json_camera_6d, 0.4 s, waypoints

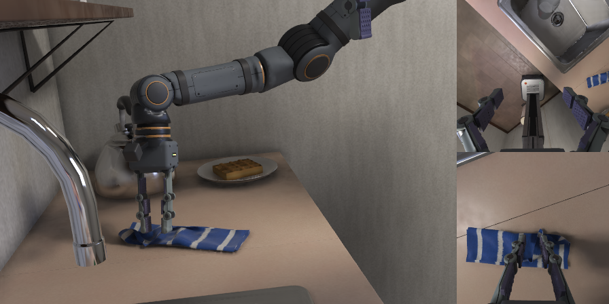R -129 126 921, 3 100 3, -96 2 28, 27. L 172 -102 454, 9 96 26, -76 -11 64, 106. Camera 394, -8 -96 -26
{"right": {"position": [-0.129, 0.126, 0.921], "rotation": [-0.282, 0.035, -0.959, -0.959, 0.023, 0.283], "gripper": 0.027}, "left": {"position": [0.172, -0.102, 0.454], "rotation": [-0.645, 0.255, -0.720, -0.759, -0.108, 0.642], "gripper": 0.106}}

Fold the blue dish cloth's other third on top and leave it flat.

{"right": {"position": [-0.130, 0.124, 0.937], "rotation": [-0.287, 0.057, -0.956, -0.956, 0.048, 0.289], "gripper": 0.022}, "left": {"position": [0.172, -0.102, 0.455], "rotation": [-0.646, 0.255, -0.719, -0.759, -0.109, 0.642], "gripper": 0.106}}
